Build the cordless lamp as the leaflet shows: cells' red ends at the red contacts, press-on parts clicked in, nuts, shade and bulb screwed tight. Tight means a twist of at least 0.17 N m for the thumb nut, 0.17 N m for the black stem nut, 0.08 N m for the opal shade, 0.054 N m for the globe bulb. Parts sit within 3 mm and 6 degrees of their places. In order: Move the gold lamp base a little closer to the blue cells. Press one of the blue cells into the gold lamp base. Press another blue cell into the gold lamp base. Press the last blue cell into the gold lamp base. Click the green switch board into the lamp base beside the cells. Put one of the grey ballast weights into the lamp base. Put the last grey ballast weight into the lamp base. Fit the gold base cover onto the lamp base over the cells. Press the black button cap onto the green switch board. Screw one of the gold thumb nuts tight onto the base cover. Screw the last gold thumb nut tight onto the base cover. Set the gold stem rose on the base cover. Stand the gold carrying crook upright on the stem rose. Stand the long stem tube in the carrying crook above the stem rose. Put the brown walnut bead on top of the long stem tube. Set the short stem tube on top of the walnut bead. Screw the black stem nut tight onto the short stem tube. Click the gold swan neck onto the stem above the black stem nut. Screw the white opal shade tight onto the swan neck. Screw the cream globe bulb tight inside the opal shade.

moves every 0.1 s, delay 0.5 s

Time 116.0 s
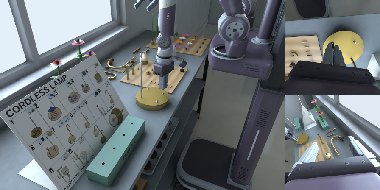C533 R498574598437549440431500572094e584527588 L523637479500600500436500423009e533511476

L502506499
L502513499
L502513499
L501510500
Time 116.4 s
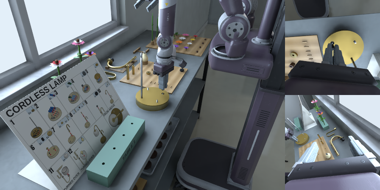C533 R498574598437549440431500572094e584527588 L523637479500600500436500423009e533511476

L501509500
L502510499
L501510499
L501511499
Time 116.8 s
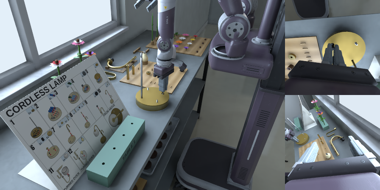C533 R498574598437549440431500572094e584527588 L523641479500600500436500423009e531514477

Le519513496
L499500499500500500500
hold
hold
